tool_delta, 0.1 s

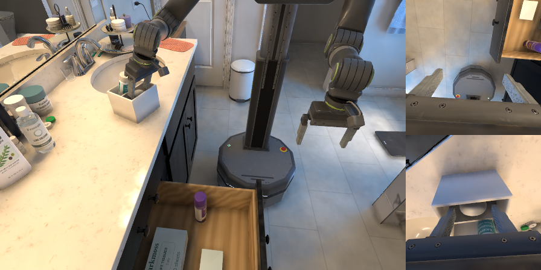R -235 450 733, -33 93 14, -52 -6 -85, 66. L 328 474 483, 0 100 1, -99 0 12, 110. Camera 943, -1 68 74, 100 2 0

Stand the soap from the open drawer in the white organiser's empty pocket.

R505497472489499503505 L500500500
